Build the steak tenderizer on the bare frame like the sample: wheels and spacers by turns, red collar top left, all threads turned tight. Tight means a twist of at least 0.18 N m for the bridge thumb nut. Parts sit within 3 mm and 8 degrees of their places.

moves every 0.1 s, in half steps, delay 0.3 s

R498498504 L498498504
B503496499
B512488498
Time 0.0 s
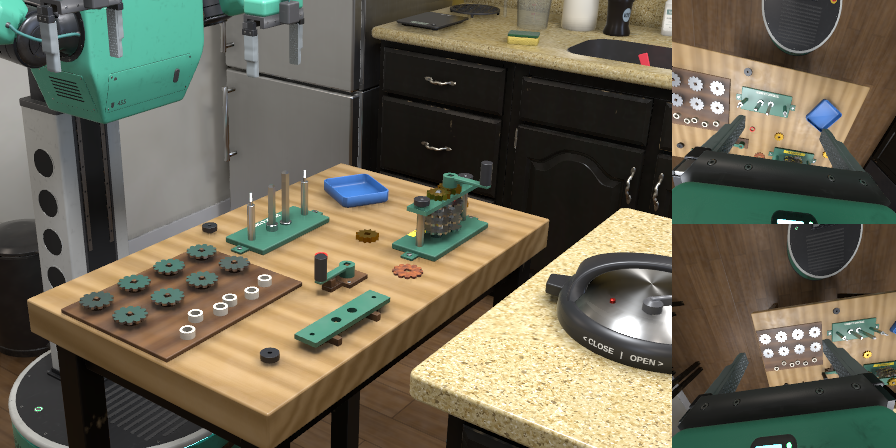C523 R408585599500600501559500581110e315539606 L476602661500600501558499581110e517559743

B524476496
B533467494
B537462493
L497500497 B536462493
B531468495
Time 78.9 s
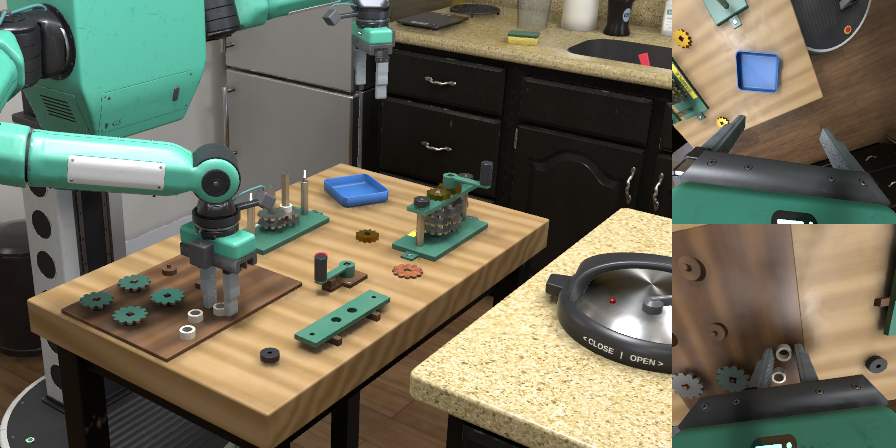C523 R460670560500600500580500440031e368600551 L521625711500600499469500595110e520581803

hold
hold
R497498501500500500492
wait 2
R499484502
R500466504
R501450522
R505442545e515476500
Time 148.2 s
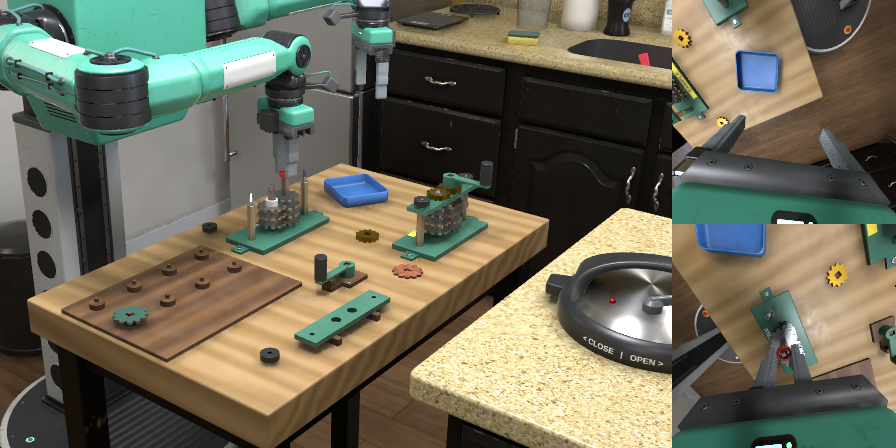C523 R481647644500600500562500421021e423588572 L521625711500600499469501595110e520581803

R498522499
R496510498
hold
hold
hold
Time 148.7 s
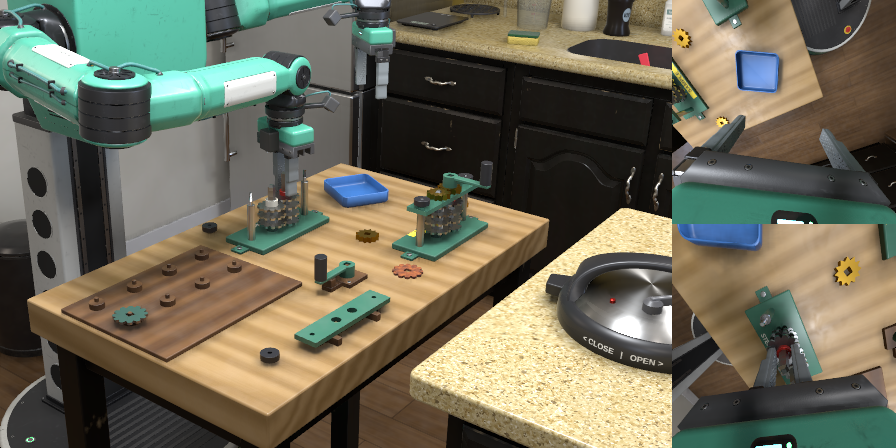C523 R481655644500600500562500421021e423593572 L521625711500600499469500595110e520581803

R497498501500500500511
hold
hold
hold
R498490499
R498474499
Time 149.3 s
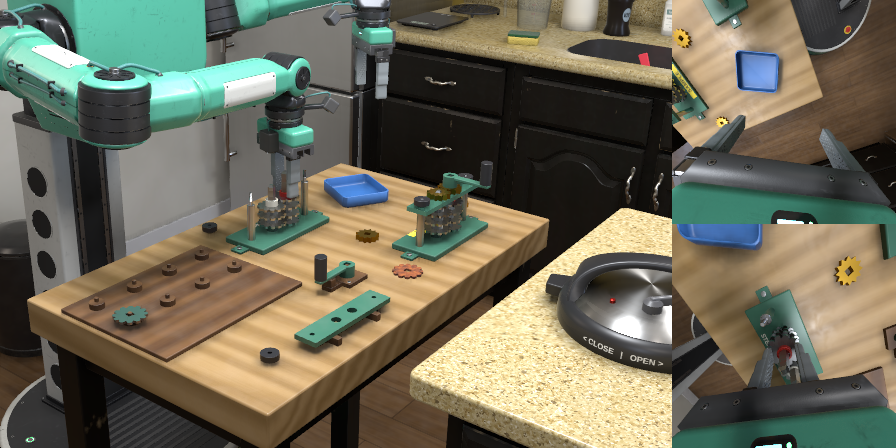C523 R481655644500600500562500421032e423594572 L521625711500600499469500595110e520581803

R496460498500500500529
R493452495
R486456481500502500500e480472485
R473462460
R459474437500504500500
R449482415500506500500
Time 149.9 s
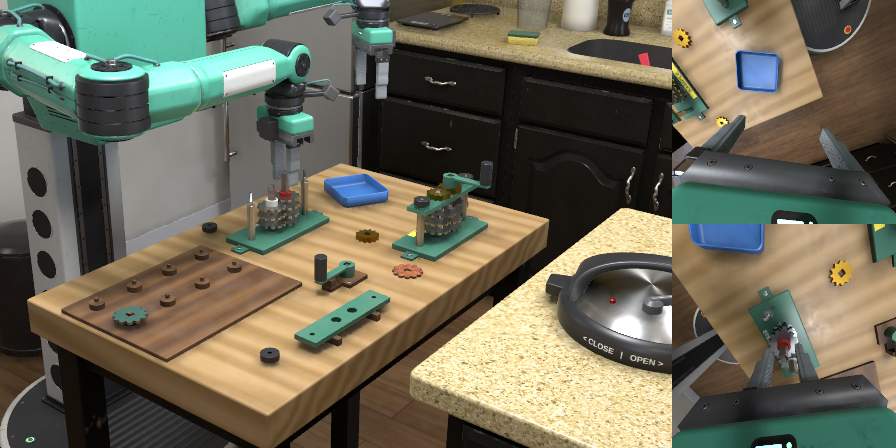C523 R481648643500600500562500421032e422590571 L521625711500600499469501595110e520581803

R442492406500508500500
R441496403500508500500
R442500406500506500500
R443504404500506500500e397504465
R441506403500506500500e395504471
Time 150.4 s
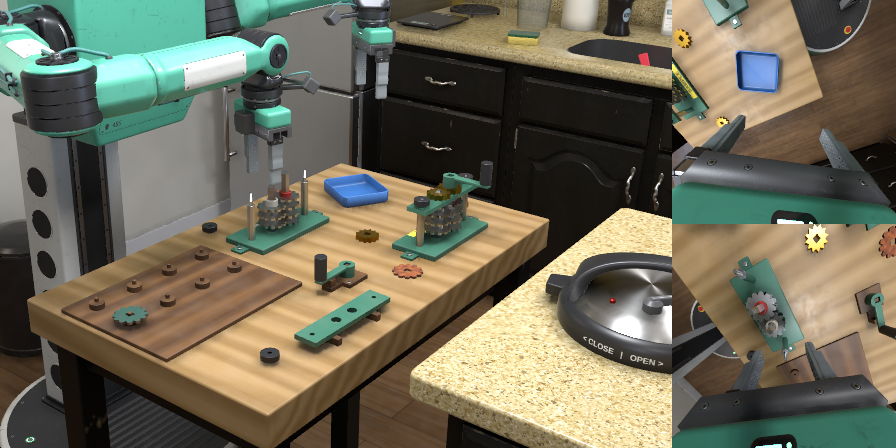C523 R471642626500600500558500419061e405587560 L521625711500600499469501595110e520582803

R441508403498508499500e396506478
R442510406497508501500e400504484
R442512406499506502500
R445510405500506500500
R443516404500508500500
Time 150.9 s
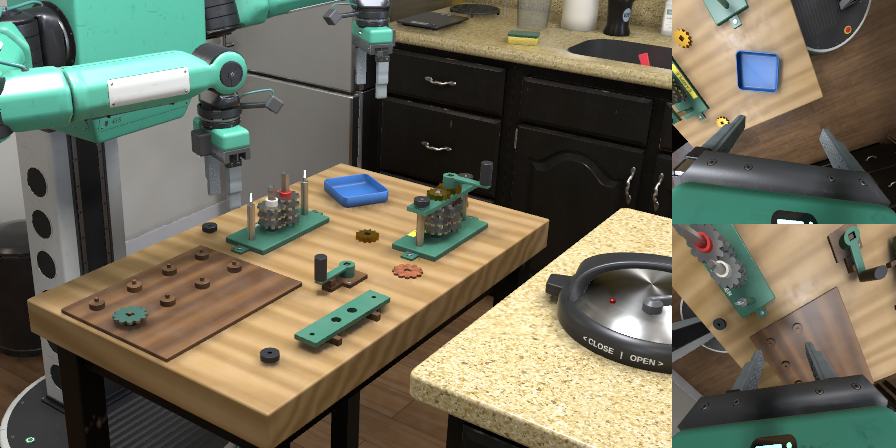C523 R456643601501600500553500415061e377588551 L521625711500600499469501595110e520581803

R444518407500508500500
R446520408498506499500
R446524408497506501500e431502510
R445528409499506502500
R451532421500506500500
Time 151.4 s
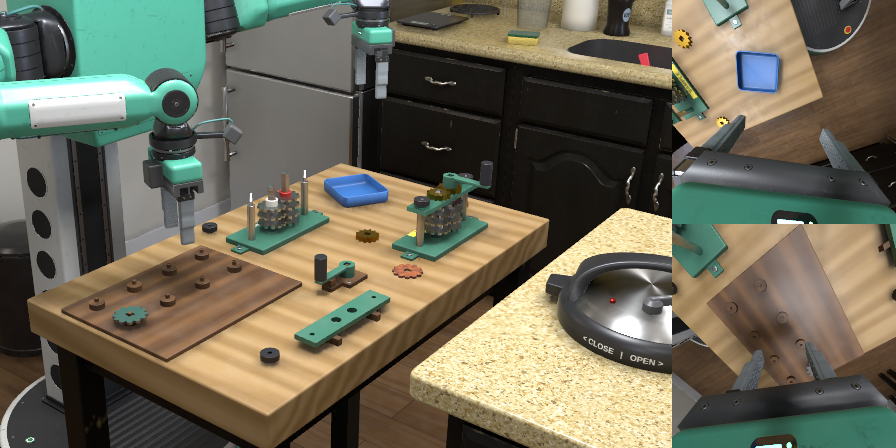C523 R441648576500600501547501412061e352591550 L521625711500600499469501595110e520582803

R461538438
R476534459498502499500
R490526483
R497518497
R499510502
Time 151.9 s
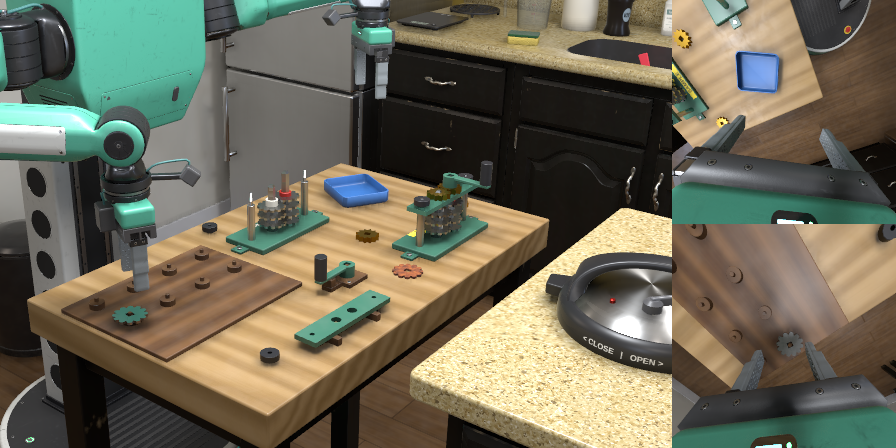C523 R428656554500600501543501410061e336593553 L521625711500600500469500595110e520581803

hold
R498500504
hold
hold
hold
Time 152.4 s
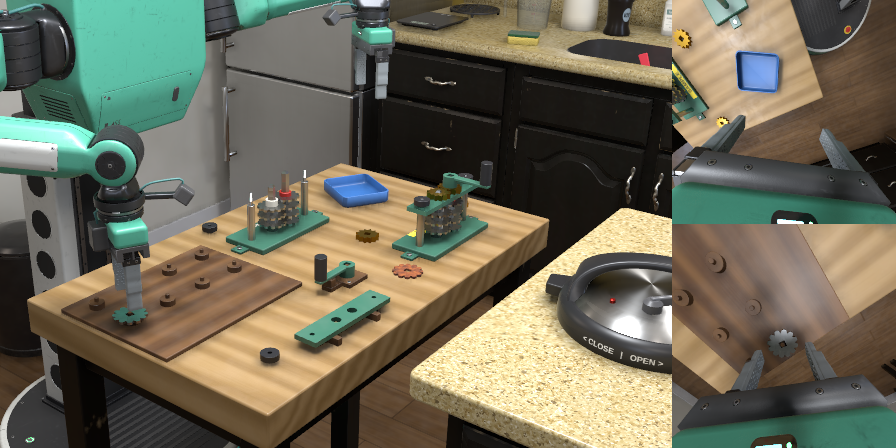C523 R427661552500600500543500410061e335594554 L521625711500600500469500595110e520581803

hold
hold
R501498503
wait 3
R497510501500502500500
R497522501500504500500
R499530502
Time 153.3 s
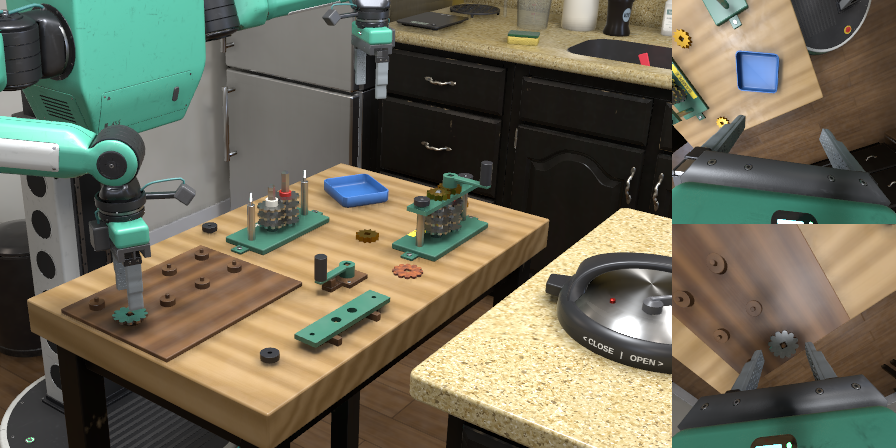C523 R428661552500600500543500410061e335594553 L521625711500600500469500595110e520581803

R499530502
R499524502
R499516502
hold
R499500502500500500500
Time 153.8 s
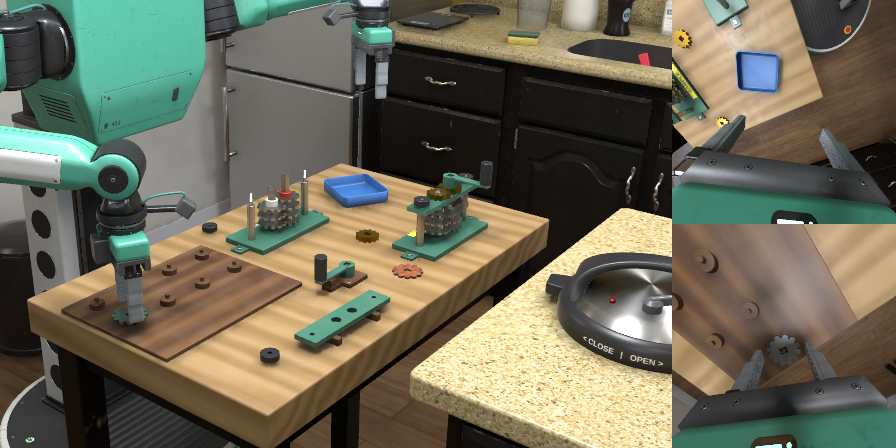C523 R428667552500600500541500409061e336596553 L521625711500600500469500595110e520581803

R497498501500500500482
hold
hold
hold
hold
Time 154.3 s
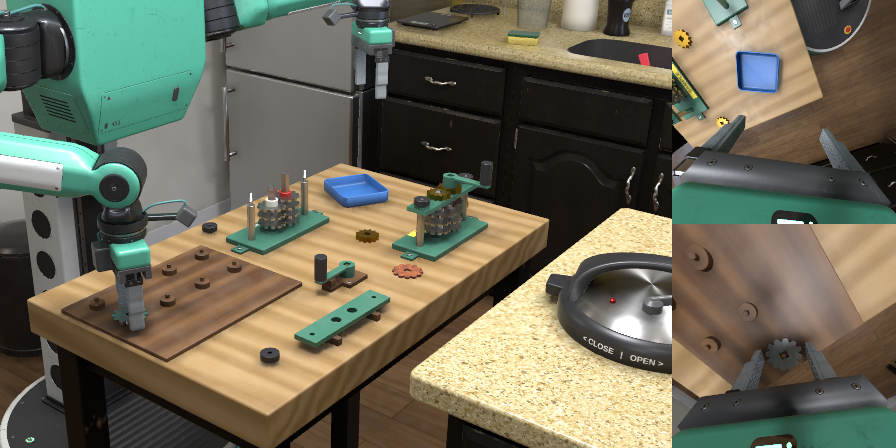C523 R427669552500600500541500409057e336597553 L521625711500600499469500595110e520581803

R499498502500500500492
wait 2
R499484502
R500468504
R507456518500496500500
R518452536500494500500
R532452559500490500500e539484490
R542452576500488500500
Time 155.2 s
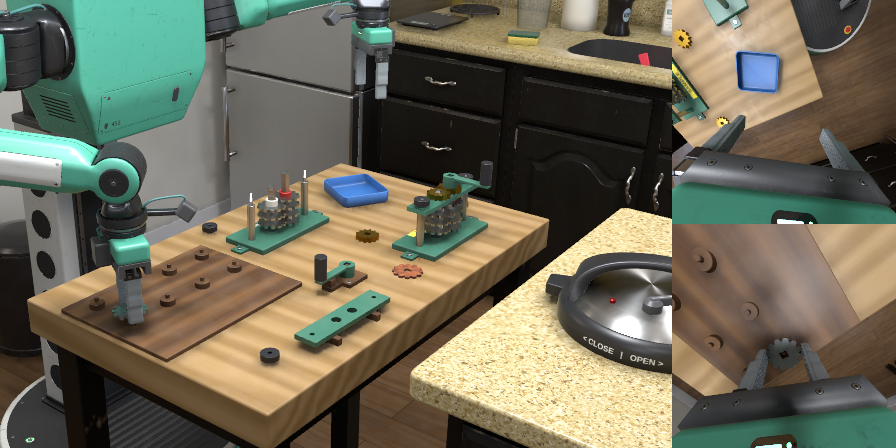C523 R428666552500600500541500409049e336596553 L521625711500600500469500595110e520581803

R546456587500486500500
R548460587500486500500
R549464590500486500500
R549466590500486500500e585486495
R549468590500484500500e586480497
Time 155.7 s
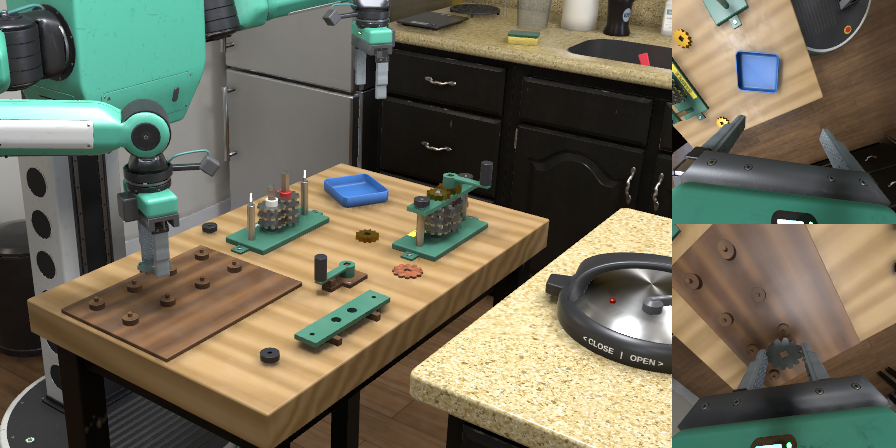C523 R437654568500600500549500413049e345593551 L521625711500600500469500595110e520582803

R551470591502484501500
R548474592502484501500
R550474593501486498500
R549478590501486498500
R549480590500486500500
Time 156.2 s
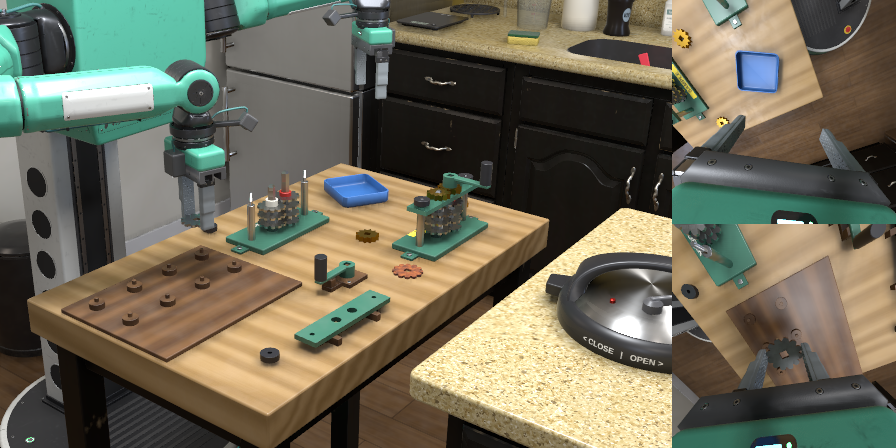C523 R450646591500600500561500421049e367589550 L521625711500600500469500595110e520581803

R550482593500484500500e604486531
R550484593501484498500e598486535
R549492590501484498500e596494540
R546498587500486500500e591496543
R537508568500490500500
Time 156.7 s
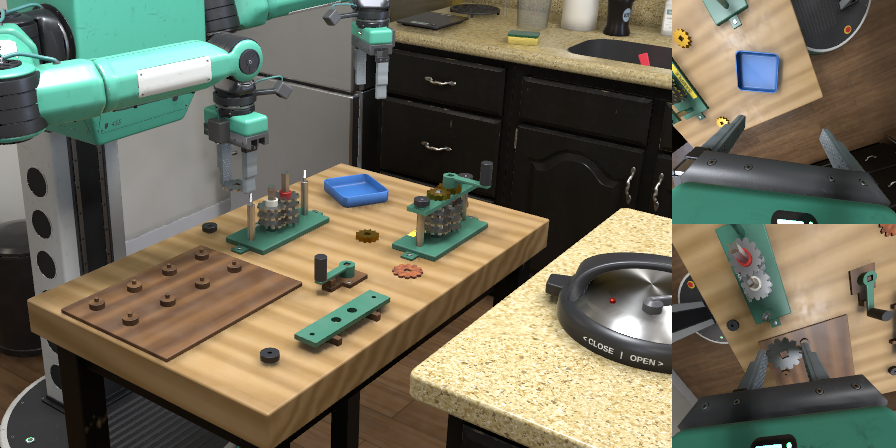C523 R464640616499600500571500430049e393586556 L521625711500600500469500595110e520581803

R525516548501492498500
R511520524
R501518509
R496512500
R496508498
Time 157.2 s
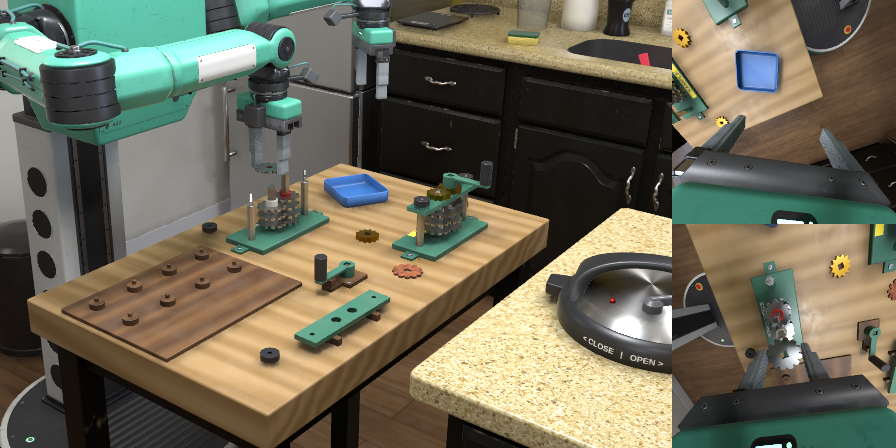C523 R475641635500600499579500438049e414585566 L521625711500600499469501595110e520582803

hold
hold
hold
hold
hold
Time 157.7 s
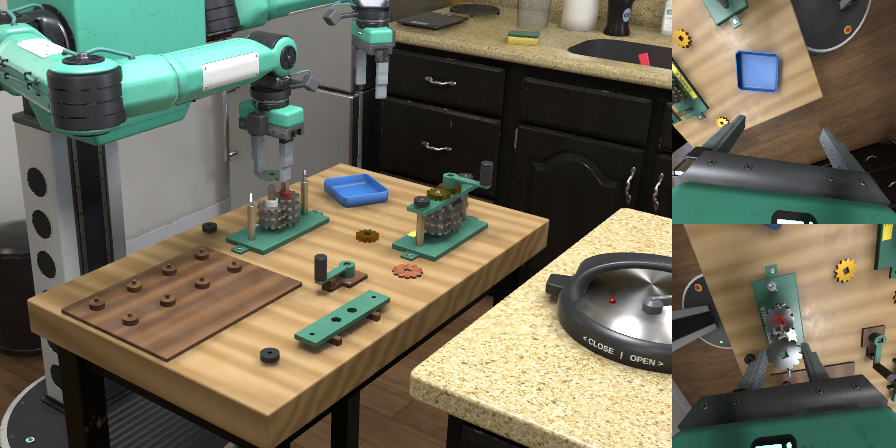C523 R476645636500600500579500439049e415587566 L521625711500600499469501595110e520582803

hold
R496498498
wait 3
R496506500
R496514500
R497516501502500501500
R497516501
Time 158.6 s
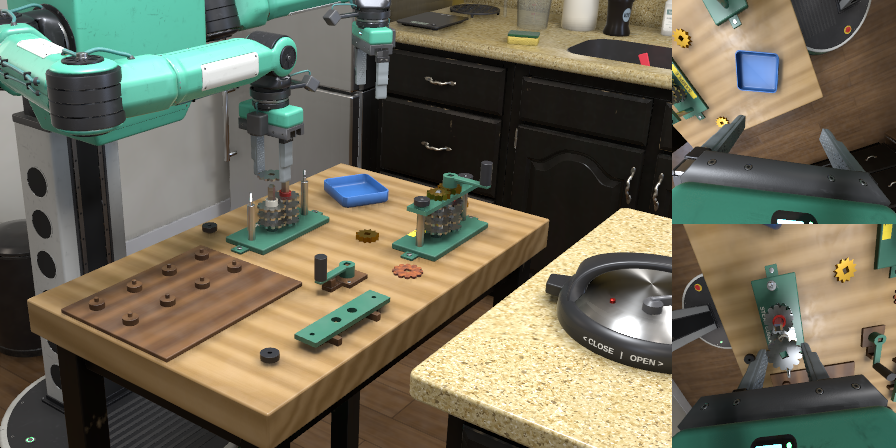C523 R476645636500600500579500439049e415587566 L521625711500600499469501595110e520582803

R497516501
R496516500
R496520500
R496524498
R498524499
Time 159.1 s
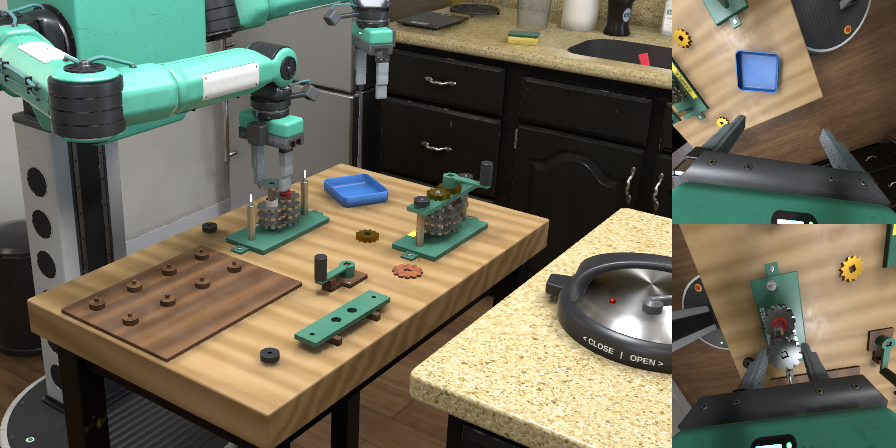C523 R475650637500600501579501439049e415590566 L521625711500600499469500595110e520582803

R498518499
R497510501
hold
hold
R496498498500500500512
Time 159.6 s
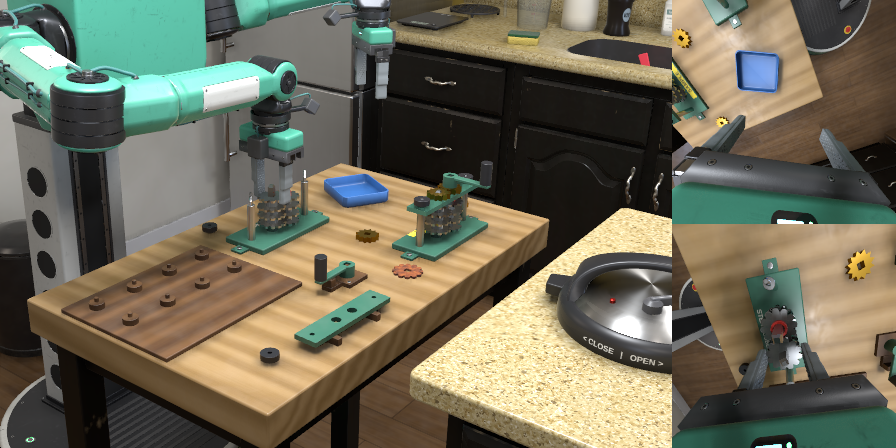C523 R475655636500600500579501439049e415593566 L521625711500600499469500595110e520582803

hold
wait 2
R497496501
R497482501
R498468499
R499456497
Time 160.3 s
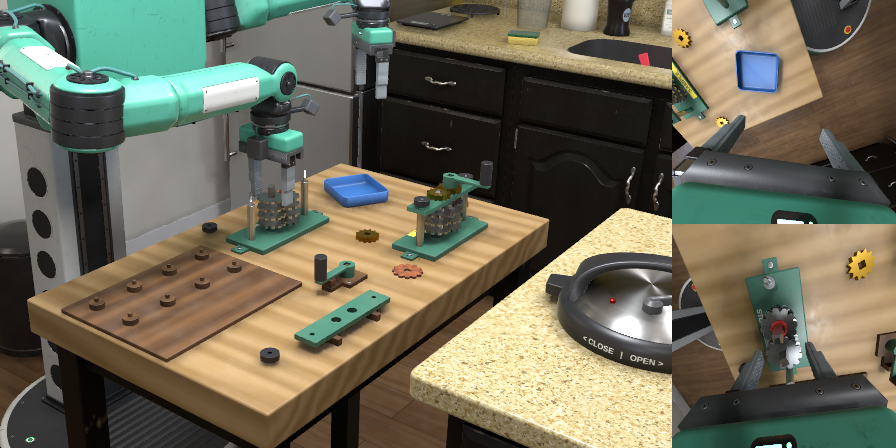C523 R475656636500600500579501439061e415594566 L521625711500600499469501595110e520582803

R499452493
R506456474
R516466452
R524478428
R529488410
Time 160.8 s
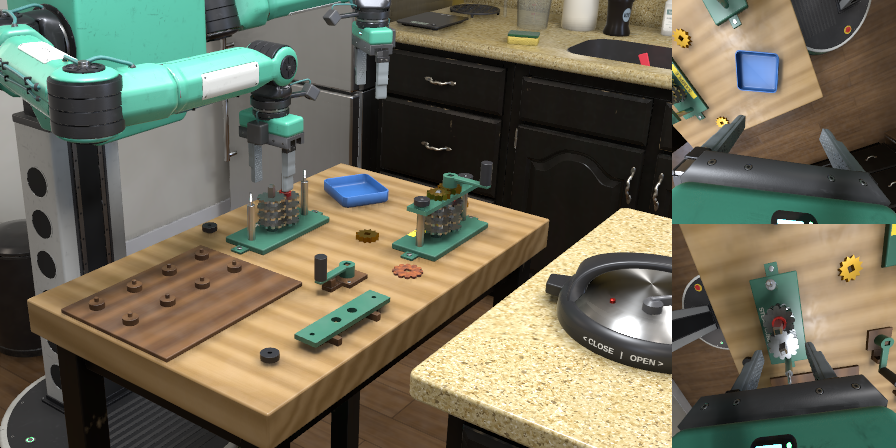C523 R475647636500600500579501439061e414589566 L521625711500600499469501595110e520582803

R533494401
R536500400498500499491e479500489
R535504402e482502490
R536506400e487502495
R533512401
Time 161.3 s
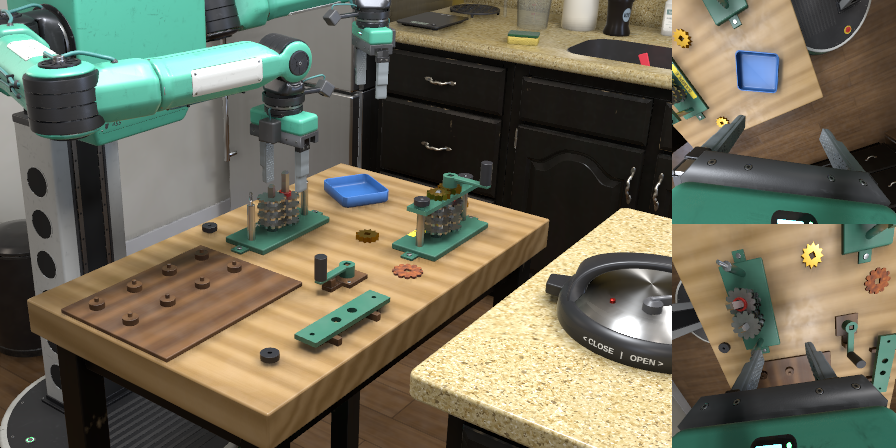C523 R483642617499600501579501439061e407588562 L521625711500600499469501595110e520582803

R534514399500502500500
R536512400
R534520404
R534522404
R534526404
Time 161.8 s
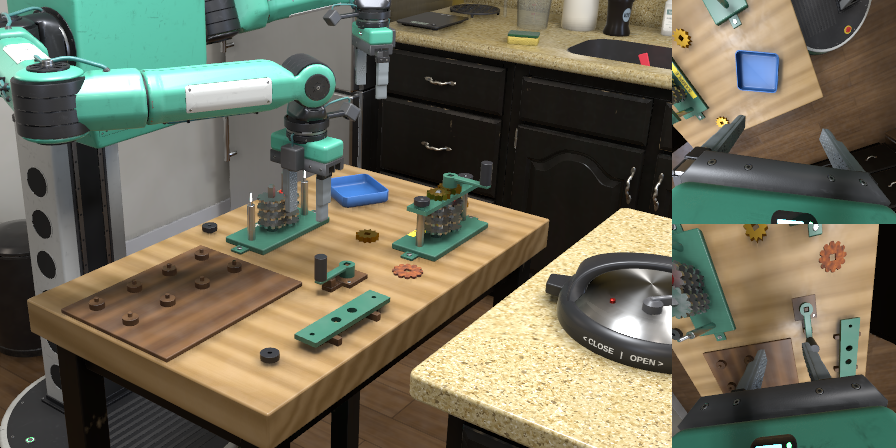C523 R493645590499600501579501438052e404589560 L521625711500600499469501595110e520582803

R534532408
R531536416
R524540432
R516540452
R507532477
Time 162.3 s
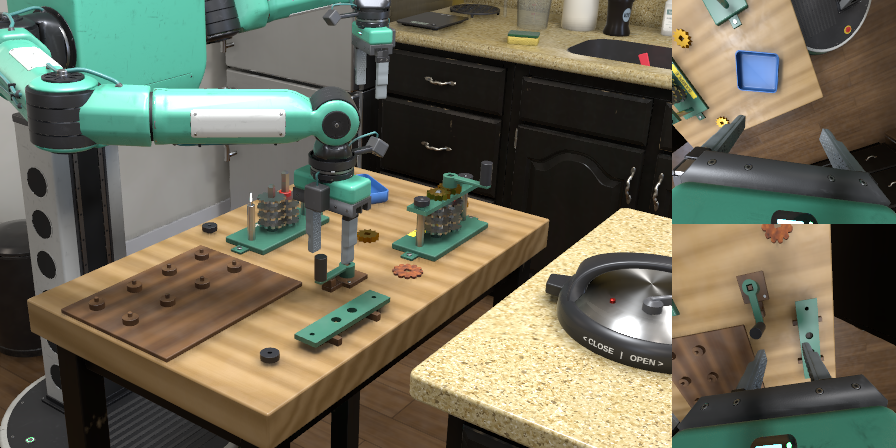C523 R502651565499600501578501438052e409593562 L521625711500600499469501595110e520582803

R501522492
R497512501
R497508501
hold
hold
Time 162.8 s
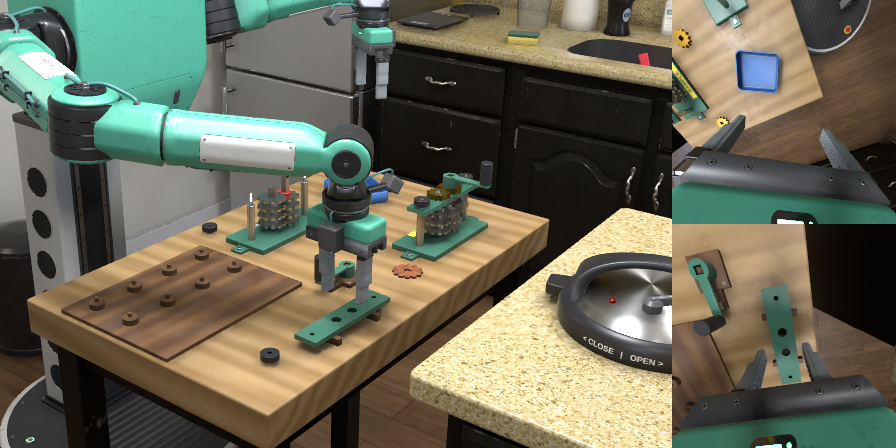C523 R506660554499600501578501438052e414597565 L521625711500600499469500595110e520582803

hold
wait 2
R497508501501502498500
R498520499501504498500
R498532499
R498534499
